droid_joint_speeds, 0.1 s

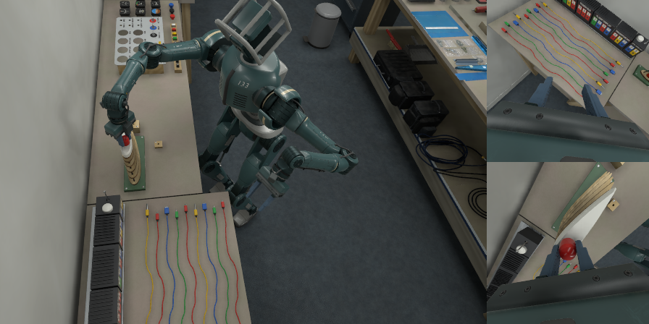R joints 104 8 -97 49 -76 95 110, 589 -72 269, 0 0 -100, -93 -37 0, 30. L joints 132 115 -106 133 -101 78 19, 362 440 281, 67 0 -74, 0 -100 0, 57. Torso joints 397. Base. Camera 866 794 1357, -44 -39 -81, -76 64 11

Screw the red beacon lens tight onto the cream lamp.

[0.03, -0.02, -0.09, -0.03, 0.08, -0.03, 1.94, 0.76, 0.00, 0.00, 0.00, 0.00, 0.00, 0.00, 0.00, 0.48, 0.000, 0.000, 0.000, 0.00]
